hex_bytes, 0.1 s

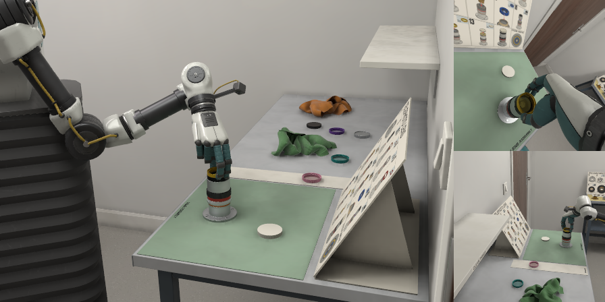R -36 484 1193, 0 100 0, 29 0 -96, 44, tips 11 16 124, 25 75 125, 7 76 125, -10 43 56, -22 42 51. Base. Camera 604, -1 34 94, 100 3 0

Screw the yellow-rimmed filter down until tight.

8048028037F47F9854B28800800800800800800800800800800800800800800800800800800
